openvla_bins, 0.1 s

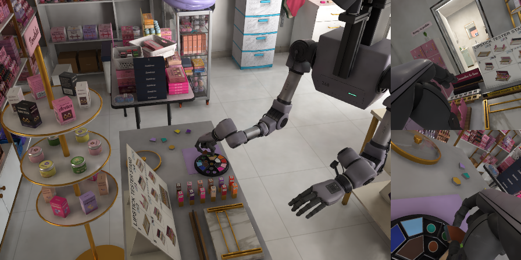R 49 117 1667, -1 82 58, -77 -37 52, 10, tips 15 28 108, 22 63 110, 5 44 63, -12 42 57, -27 39 52. L 366 258 1154, -55 70 46, 73 13 67, 96, tips 15 12 123, 26 -105 124, 5 -106 125, -16 -106 122, -40 -102 103. Base. Camera 1102, 0 -81 -58

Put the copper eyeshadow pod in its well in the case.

129 133 126 129 131 130 0 128 128 128 128 128 128 128 128 128 128 128 128 128 128 128 128 128 128 128 128 128 255 128 128 128 128 128 128 128 128 128 128 128 128 128 128 128 128 128 128
